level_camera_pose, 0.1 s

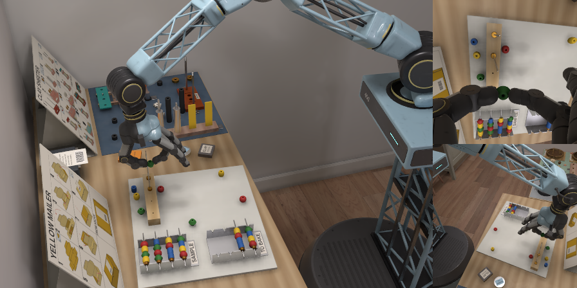R -187 1062 1206, 16 99 4, 97 -16 20, 13, tips 0 -21 158, 30 96 176, 0 15 160, -30 97 175. Camera 1228, 0 63 77, 100 0 0
R453765552516599504597484520013t500500500i500500500m500500500r500500500

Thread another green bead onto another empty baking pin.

R450761557516599504597484519000t500502498m500495497r500499501
